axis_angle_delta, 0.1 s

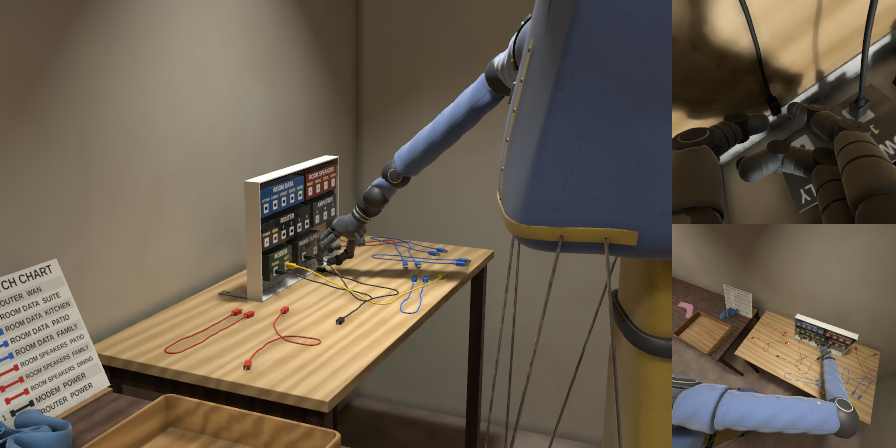R 640 -880 865, 62 -12 -78, 66 61 44, 0, tips 0 -29 170, 15 13 178, -15 -25 119. Base. Camera 290 1586 1573, 12 -96 -23, -99 -13 0

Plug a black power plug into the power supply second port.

position: 0.3 -0.2 -0.3; thumb: 0.0 0.0 0.0; index: 0.0 0.0 0.0; middle: 0.0 0.0 0.0
base: 0.0 0.0 0.0
